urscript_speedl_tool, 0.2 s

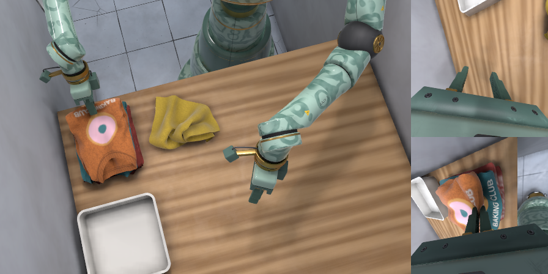R -333 1185 390, 11 89 -44, -24 45 86, 5. L 105 1028 143, -14 92 -38, 19 40 90, 50. Base. Camera 1302, -1 97 25, 100 1 0

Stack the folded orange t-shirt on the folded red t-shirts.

speedl(in_tool([-0.001, 0.046, 0.031, 0.06, 0.01, -0.01]), a=5) # right
rq_move(246) # right
speedl(in_tool([0.000, 0.000, 0.000, 0.00, 0.00, 0.00]), a=5) # left
rq_move(138) # left
set_base([0.000, 0.000, 0.00])
